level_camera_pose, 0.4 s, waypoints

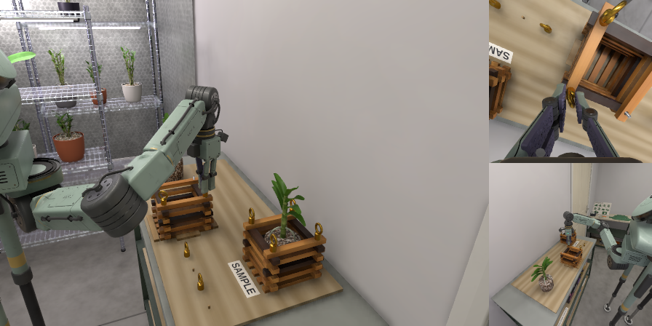R -105 468 889, 0 100 0, -73 0 68, 14. Base. Camera 1454, 1 41 91, 100 -2 0
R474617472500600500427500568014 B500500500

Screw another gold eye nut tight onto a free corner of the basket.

R474617472500600500480500598000
